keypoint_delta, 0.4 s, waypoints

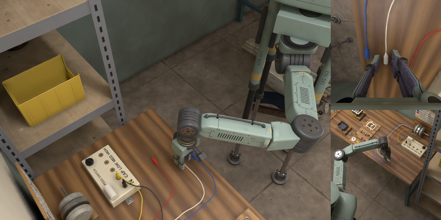R 25 1006 606, -6 100 7, -75 0 -66, 28. Camera 1042, -3 77 64, 100 4 0

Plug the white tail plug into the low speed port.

R501515500499500499499500499
